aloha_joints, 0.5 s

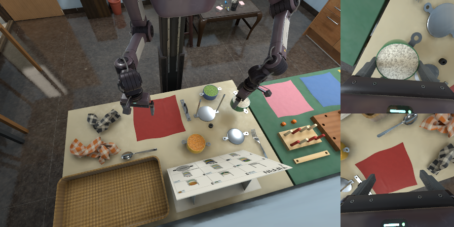R joints -15 -11 18 117 -30 -100 28, 354 -265 204, 0 0 -100, -32 -95 0, 110. L joints 12 51 -43 94 -66 -40 134, 354 283 104, 0 0 -100, 49 -87 0, 95. Torso joints 945. Base. Camera 762 -223 844, -49 13 -86, 24 97 1
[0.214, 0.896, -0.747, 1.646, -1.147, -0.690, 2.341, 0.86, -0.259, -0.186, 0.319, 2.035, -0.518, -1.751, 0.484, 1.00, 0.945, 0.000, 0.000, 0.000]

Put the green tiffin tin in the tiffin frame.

[0.319, 0.999, -0.783, 1.824, -1.316, -0.628, 2.237, 0.77, -0.258, -0.188, 0.320, 2.037, -0.518, -1.753, 0.482, 1.00, 0.944, 0.000, 0.000, 0.000]
